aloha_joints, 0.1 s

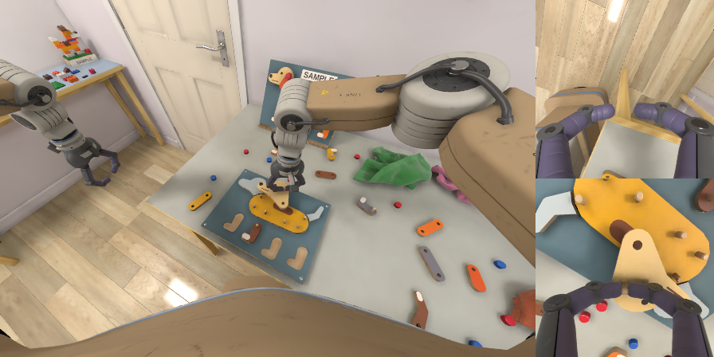R joints 97 -6 -110 70 -72 12 71, 413 -52 61, 0 0 -100, -11 99 0, 3, tips 0 -10 129, 0 9 130. L joints 105 44 -131 56 -68 25 -79, 450 513 82, 0 0 -100, 100 -5 0, 20, tips 0 18 130, 0 -19 131. Torso joints 473. Base. Head 0 53. Camera 98 2 553, 59 0 -80, 0 -100 0
[1.832, 0.774, -2.286, 0.981, -1.189, 0.436, -1.384, 0.16, 0.000, 0.018, 0.130, 0.000, -0.019, 0.131, 1.692, -0.101, -1.928, 1.229, -1.251, 0.204, 1.238, 0.02, 0.000, -0.010, 0.129, 0.000, 0.009, 0.130, 0.473, 0.000, 0.000, 0.000, 0.002, 0.931]

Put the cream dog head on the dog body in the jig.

[1.825, 0.766, -2.292, 0.961, -1.185, 0.448, -1.392, 0.16, 0.000, 0.019, 0.130, 0.000, -0.018, 0.131, 1.692, -0.108, -1.931, 1.215, -1.251, 0.211, 1.232, 0.00, 0.000, 0.002, 0.121, 0.000, -0.010, 0.116, 0.473, 0.011, 0.019, 0.002, 0.004, 0.931]
